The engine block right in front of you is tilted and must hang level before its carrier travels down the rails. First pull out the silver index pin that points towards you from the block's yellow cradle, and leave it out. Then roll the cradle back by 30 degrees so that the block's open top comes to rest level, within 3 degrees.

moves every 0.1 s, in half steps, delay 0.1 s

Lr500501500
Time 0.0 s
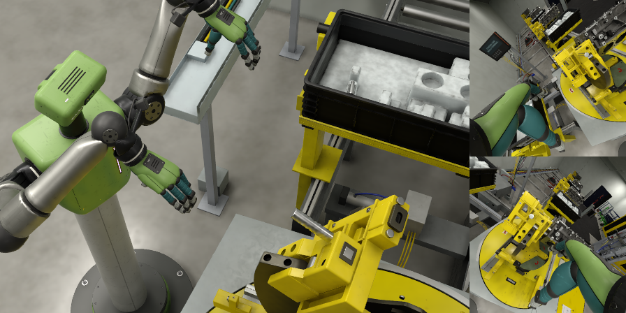C554 R457806446500600500591500459096t515488623i521606624m504606625r487607622l472604602e371803422 L492785531500600500408501539096t515512623i521394624m504394625r487393622l472396602e459793604

L500504500t500494501i500506501m500506500r500506500l500504502
L500510500496500498500t500489501i500511501m500512500r500512500l500509504
L502522499490502498500t500488501i500512501m500512500r500512500
L503534497486504496500t500487500i500512500m500512500r500512500
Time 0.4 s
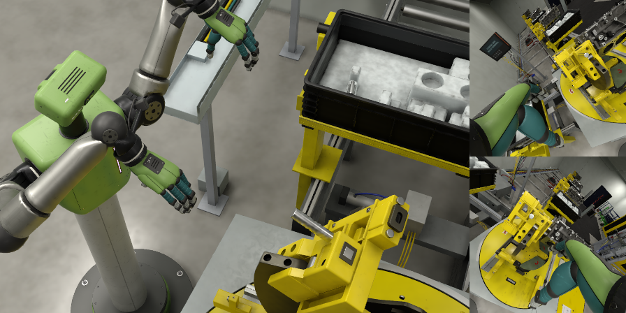C554 R457806446500600500591500459096t515488623i521606624m504606625r487607622l472604602e371803422 L492788531501600496408503540082t515502624i521405626m504404625r487404622l472403606e460796607

L505550493481506495500t500488500i500511500m500512500r500512500l501505503
L507562489475506492500t500488500i500511500m500512500r500512500l501509503
L511570485471508490500t500487500i500511500m500512500r500512500l500513503
L514574483468508490500t500499500i500501500m500500499r500505500l500510501
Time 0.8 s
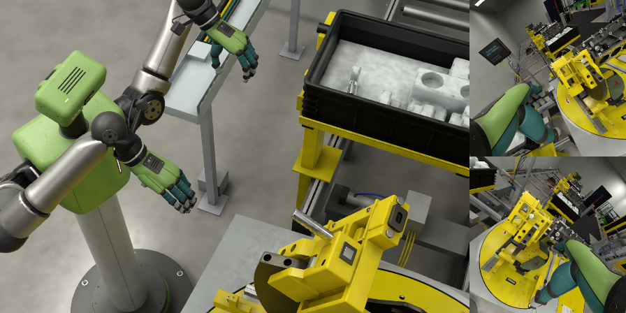C554 R457806446500600500591500459096t515488623i521606624m504606625r487607622l472604602e371803422 L494800528507598479411515542054t515487624i521419626m504419625r488419622l473413609e467809617

L518574478465510490500t500491499i500504499m500502499r500504500l500508500
L520572473464510488500t499500500i500503500m500503500r500502500l500501500
L521568469466510487500t500497500i500505500m500504501r500504500l500504500
L525564464469510487500t500499500i500503500m500504500
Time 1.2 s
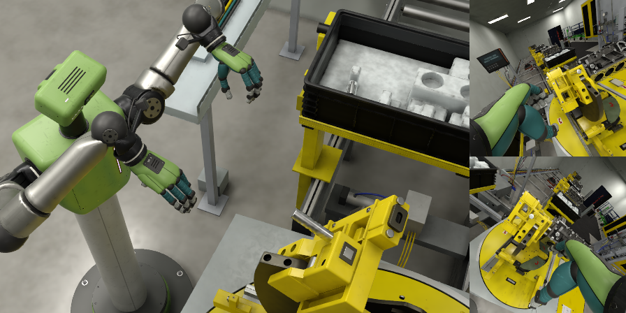C554 R457806446500600500591500459096t515488623i521606624m504606625r487607622l472604602e371803422 L499816521513588454416534542046t515483624i521423625m504422625r488423622l472419609e480833623

L529558460469512487500t501494500i500503500m500501500
L533552455469512487500t501482497i500508499m500504499
L536548449466512487500t500497500i500502500m500501500
L538544443467512485500t500504500i500498500m500501500
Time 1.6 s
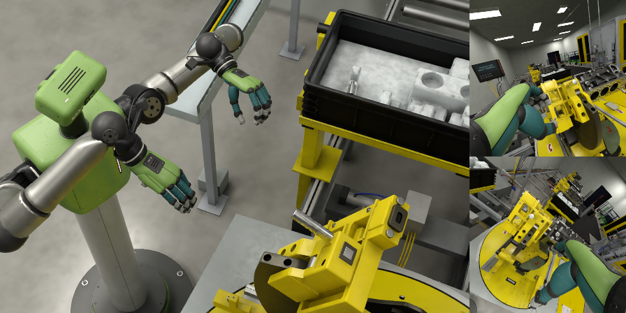C554 R457806446500600500591500459096t515488623i521606624m504606625r487607622l472604602e371803422 L506826511516573433424552539030t516472623i521429625m504425625r488425622l473423609e493861616

L543540436469512487500e519600466
L549534431470512486500i500498500
L553526426469514484500
L556522417470514486500
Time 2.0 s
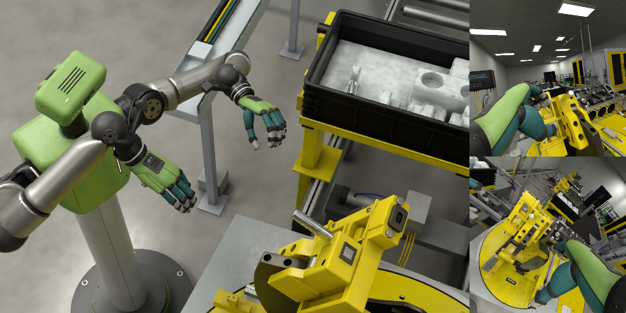C554 R457806446500600499591500459096t515488623i521606624m504606625r487607622l472604602e371803422 L518833492514551415436570531041t515481624i521425625m504425625r488425622l473423609e496878610

L555516413473514486500e525538448
L554510411476516486500
L553506407477518488500
L549502405481516490500
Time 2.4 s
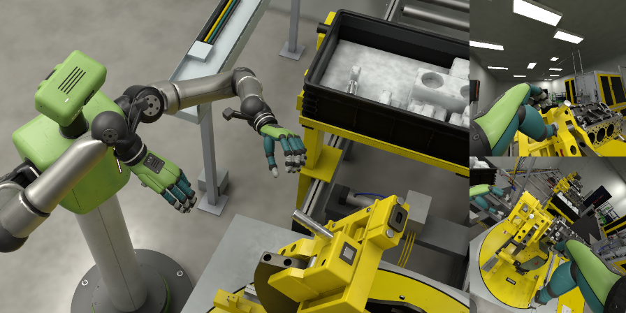C554 R457806446500600499591500459096t515488623i521606624m504606625r487607622l472604602e371803422 L528835472507535407447580526041t515481624i521425625m504425625r488425622l473423609e502887595

L543500410485516491500
L535500420489516493500
L527502432493514495500
L518504444496512498500
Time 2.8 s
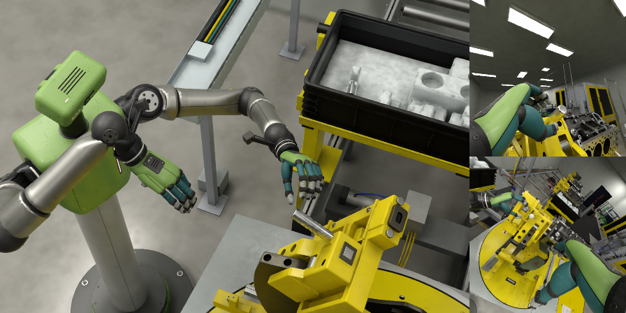C554 R457806446500600499591500459096t515488623i521606624m504606625r487607622l472604602e371803422 L533835456498529404454584527041t515481624i521425625m504425625r488425622l473423609e508887580

L512504461498508501500
L508504478500506500500
L505502491
L504500499
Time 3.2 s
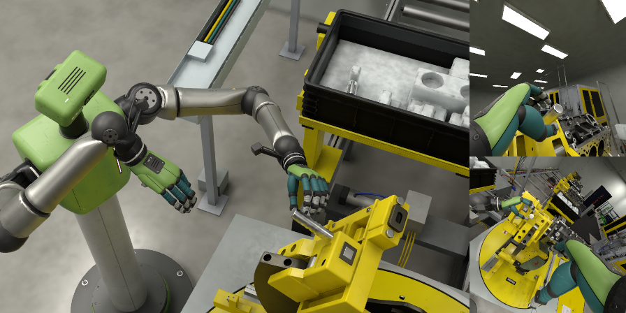C554 R457806446500600500591500459096t515488623i521606624m504606625r487607622l472604602e371803422 L535836450493529404455585529041t515481624i521425625m504425625r488425622l473423609e510881577

hold
hold
L501508476
L500516453t500498500i500502500m500502500r500503500l500503500
L500520443t500496500i500504500m500504500r500505500l500505500
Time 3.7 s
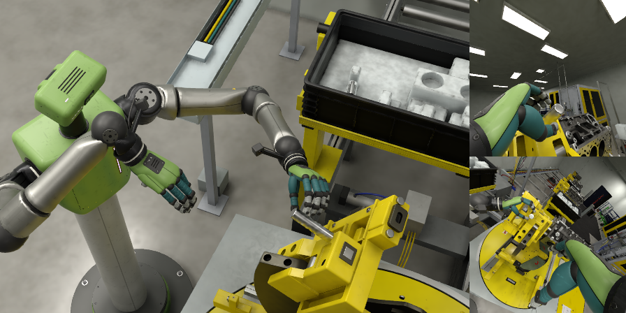C554 R457806446500600500591500459096t515488623i521606624m504606625r487607622l472604602e371803422 L535837447493529404455585529041t515481624i521425625m504425625r488425622l473423609e510883572

L499514452i500504500m500504500r500505500l500505500
L498510466t500497500i500504500m500504500r500505500l500505500
L499506480t500497500i500504500m500504500r500505500l500505500
L501504492i500504500m500504500r500505500l500505500
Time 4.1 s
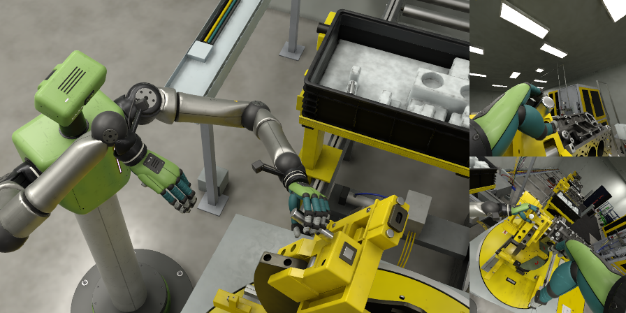C554 R457806446500600500591500459096t515488623i521606624m504606625r487607622l472604602e371803422 L534840438493529404455585529032t515477624i521430625m504430625r488431622l472429609e510887564

Lt499497500i500504500m500504500r500505500l500505500
Lt499497500i500504500m500504500r500505500l500505500
L499500498t500497500i500504500m500504500r500505500l500505500
Lt500497500i500504500m500504500r500505500l501500500
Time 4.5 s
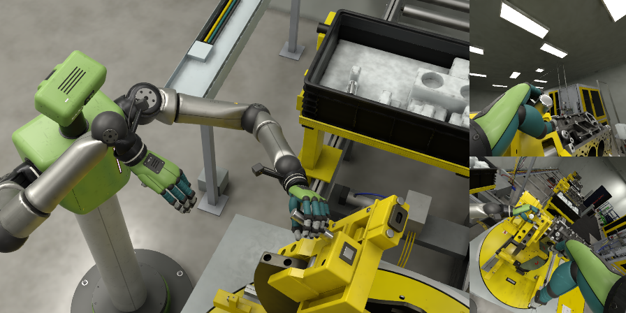C554 R457806446500600500591500459096t515488623i521606624m504606625r487607622l472604602e371803422 L535840437493529404455585529024t515473624i521435625m504435625r488438622l472434609e510887563

Lt500496500i500504500m500504500r500505500l501499500
Li500504500m500504500r500505500
Lt500496500i500504500m500504500r500505500
Lt500496500i500505500m500504500r500505500
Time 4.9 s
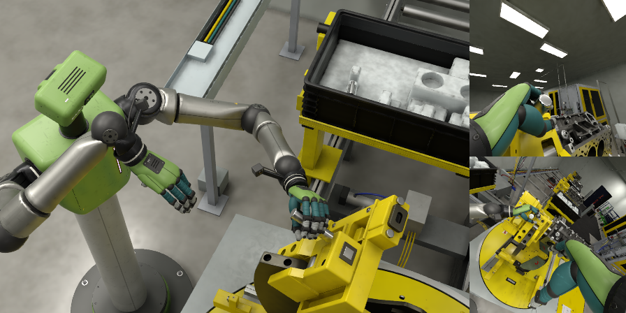C554 R457806446500600500591500459096t515488623i521606624m504606625r487607622l472604602e371803422 L534840437493529404455585529014t515469624i521441625m504440625r488444622l473434609e510887563

Li500505500m500504500r500505500
Lt500496500i500505500m500504500
L503498503t500496500i500505500m500504500
L509496524t500496500i500505500m500505500
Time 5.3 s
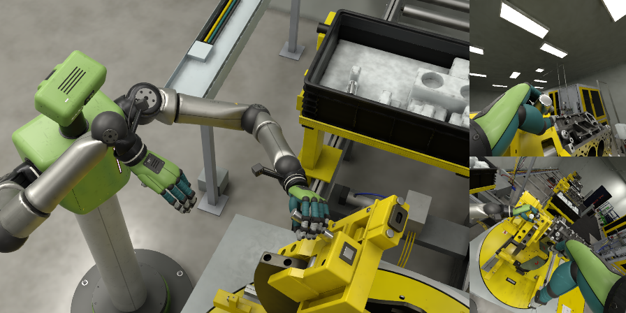C554 R457806446500600500591500459096t515488623i521606624m504606625r487607622l472604602e371803422 L534840437493529404455585529005t515465624i521446625m504444625r488449622l473434609e510887563

L516492541t500496500i500503500m500505500
L515496534t500498500m500503500
L511498522t501489497i499510496m500501499r501510496l500501500
Lt502477491i498516493m500503497
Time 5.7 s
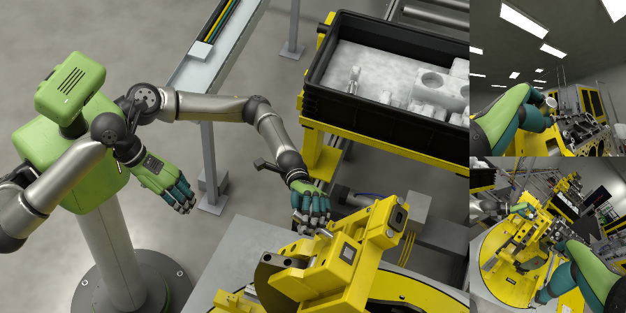C554 R457806445500600500591500459096t515488623i521606624m504606625r487607622l472604602e370803422 L535839441492529405456585529004t516466625i521445627m504448625r486441625l473434609e511882569

R501500504 Lt503469486i498520491m500506496r502513495l500502499
hold
L505490525
L500484531
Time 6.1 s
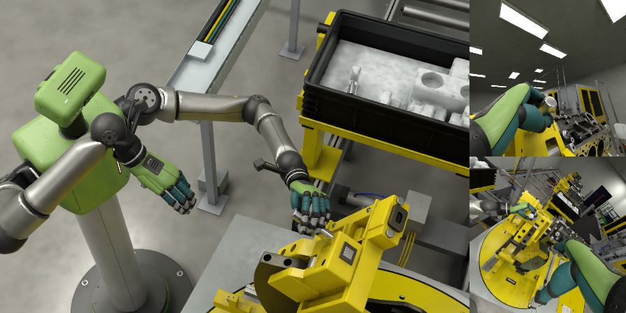C554 R457806445500600500591500459096t515488623i521606624m504606625r487607622l472604602e370803422 L535839441492529405456585529000t516460623i522448625m504449624r487440625l472435609e511883569

L500482531
L501484530498498501500
L504484530
hold
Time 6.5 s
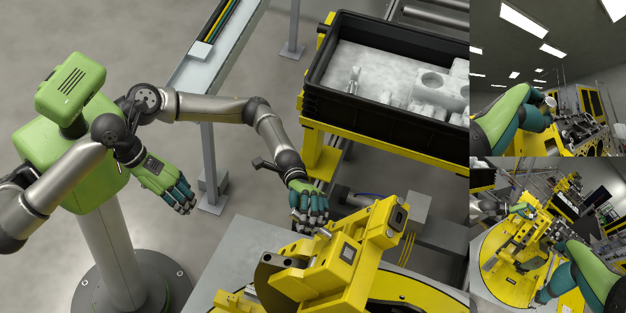C554 R457806445500600500591500459096t515488623i521606624m504606625r487607622l472604602e370803422 L534839441492529405456585529000t516461623i522448625m504449624r487440625l472435609e511884568

R502498506
L501484530
L485474533
L472476536499498498500
L467496532496498495500
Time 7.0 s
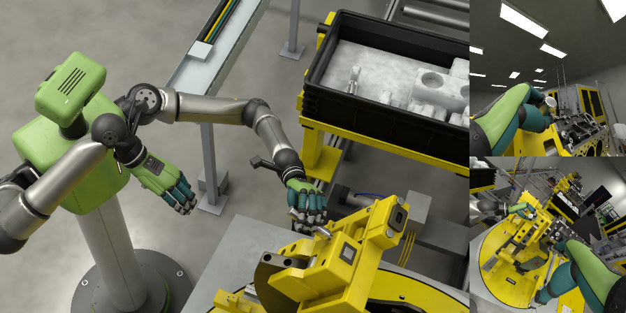C554 R458806445500600500591500459096t515488623i521606624m504606625r487607622l472604602e371803422 L530838443493529405456585529000t516462623i521449625m504450624r487441625l472435609e510888568

L467516530494498489500
L469528528493498488500
R501500504 L469534528492500484500
L465542526489500480500
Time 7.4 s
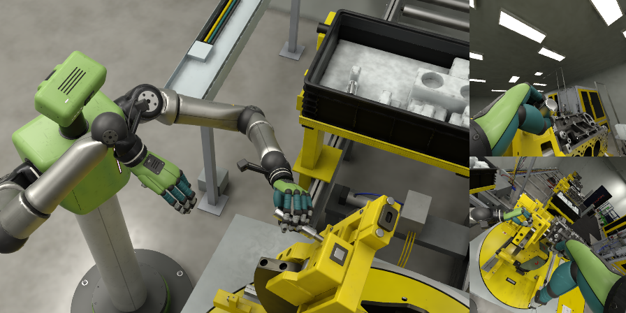C554 R457806445500600500591500459096t515488623i521606624m504606625r487607622l472604602e371803422 L523847445495526404461589526000t515467624i521455623m504453623r487444624l473436609e504901571

L463554525489500478500i499509496
L459570523491500476500
L457588523490500475500t504471488i498512494r501511495
L458604522490502475500t505476490i498516492m501503498r502513494
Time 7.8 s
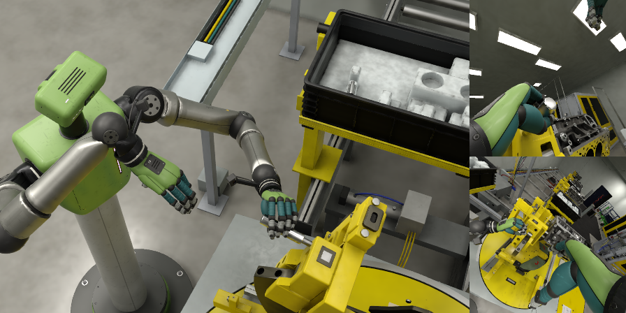C554 R458806445500600500591500459096t515488623i521606624m504606625r487607622l472604602e371803422 L516861448500518402477596518000t514459622i522448626m504451623r487442625l472434609e496912576

L461616522492502475500t504478490i497518492m501503498r502512495l501501500
L464628522492500475500
L471630519492498481500t502484492l503502500
R501500502 L480624517493498485500i504526491l503503500
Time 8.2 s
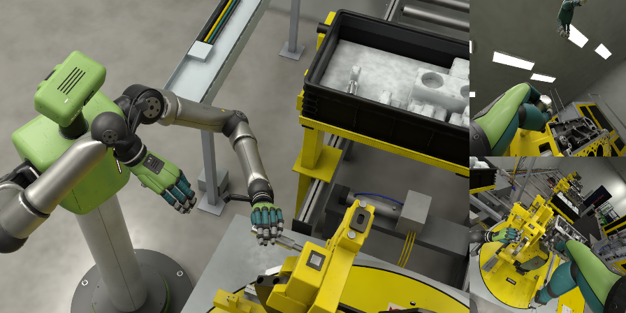C554 R457806445500600500591500459096t515488623i521606624m504606625r487607622l472604602e371803422 L509878450501510401497599510000t517450619i515438627m504448624r486439625l470430609e492916581

L486604514495498491500l503503500
L490574510t501488494r502514494l502502500
L495550509
Li492520493
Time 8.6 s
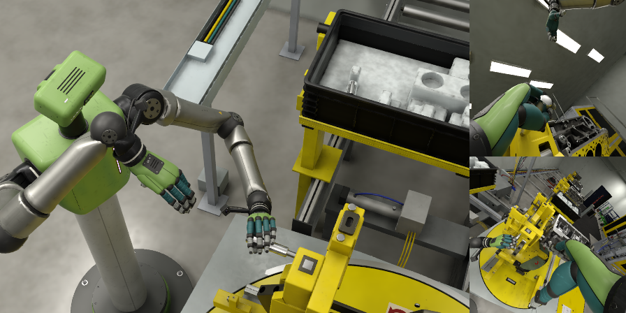C554 R457806446500600500591500459096t515488623i521606624m504606625r487607622l472604602e371803422 L507890451501508400503600509000t517451620i528444626m505450623r486440625l471430610e489918582

hold
L499520508t501491496i493511496m500502499r501507498l501501500
L501506507500498503500t500499500i498502499m500501500r500501500l500501500
L499498508498498504500t500501500i500500499m500499500r500499500l500499500
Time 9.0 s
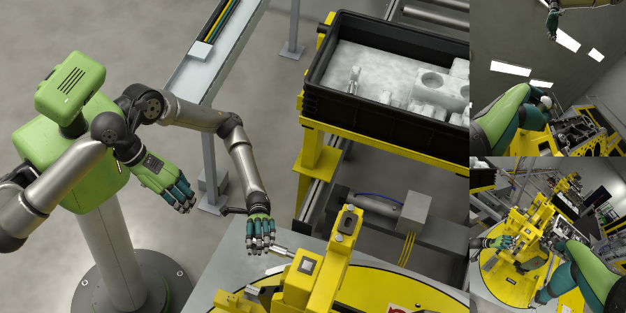C554 R457806445500600500591500459096t515488623i521606624m504606625r487607622l472604602e371803422 L507891451501509400502600509000t517452620i526444626m505450623r486440625l471429610e489918582

L496498508t500501500i503498500m500498500r500499499l500498500
L488500510496500501500t500500499i502498500m500497500r500498499l500497500
L476502515498506501500t500501499i501497500m500497500l500497500
L462502521498516501500t499513502i499490500m500492500r501493499l501493500
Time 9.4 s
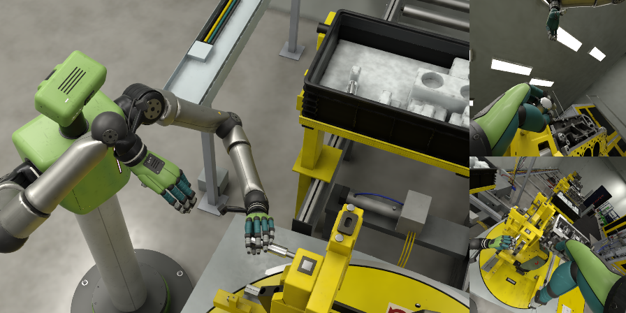C554 R457806446500600500591500459096t515488623i521606624m504606625r487607622l472604602e371803422 L505890453501509400501600509000t517455620i529442626m504447624r486435625l471427610e488919584

L445502527498524501500t499525504i495484499m500485501r501490497l501489500
L433496535500530500500t499529504i495484500m500483501r502488497l501485499
L425480541500534500500t499524502i497485500m500483501r501488498l501487498
L430458544500534500500t499515500i497488500m500482501r501489499l501491498
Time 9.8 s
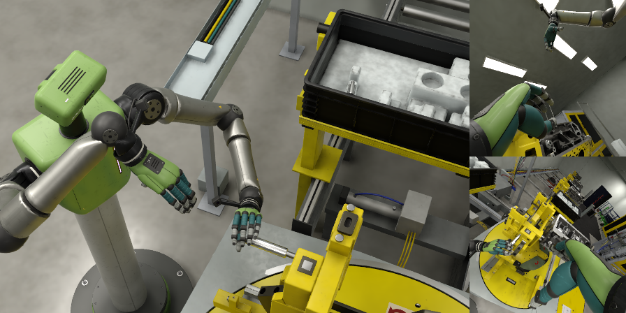C554 R457806446500600500591500459096t515488623i521606624m504606625r487607622l472604602e370803422 L492890459482509402502600509038t516481624i524425626m504431625r487425622l471412609e491912591

L439440545500530500500t500506500i497492500r500492500l501496499
L452426542500528500500t500502500
L462418539500524500500l500501501
L474420534500518500500l500503501
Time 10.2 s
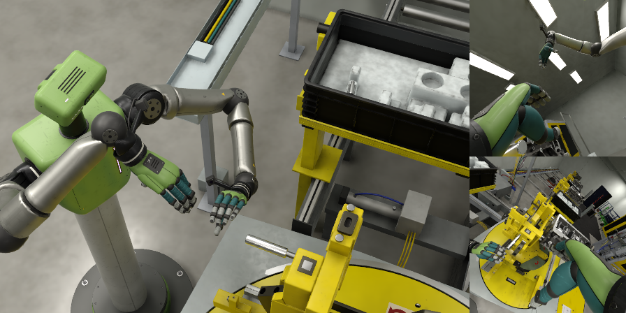C554 R457806446500600500591500459096t515488623i521606624m504606625r487607622l472604602e370803422 L478874470460509409504600508060t515490624i521416626m504416626r488415622l472407608e496899598

L483432527500514500500l500504501
L490452519499510498500
L496476508l499500500
Ll499499499
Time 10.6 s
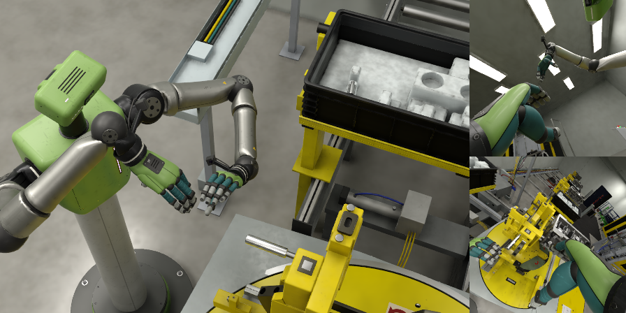C554 R457806446500600500591500459096t515488623i521606624m504606625r487607622l472604602e370803422 L475864474454509412505600508060t515490624i521416626m504416626r488415622l473414610e498892600

hold
L500500500
Ll500498499
Ll499497499
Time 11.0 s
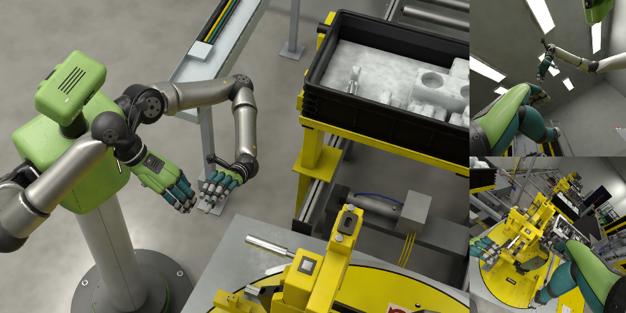C554 R457806446500600500591500459096t515488623i521606624m504606625r487607622l472604602e370803422 L475863474454509412505600507060t515490624i521416626m504416626r488415622l473416611e498892600

hold
hold
hold
hold
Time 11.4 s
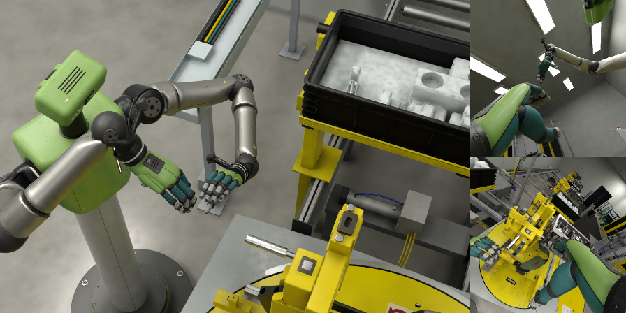C554 R457806446500600500591500459096t515488623i521606624m504606625r487607622l472604602e370803422 L475863474454509412505600507060t515490624i521416626m504416626r488415622l473417611e498892600

done
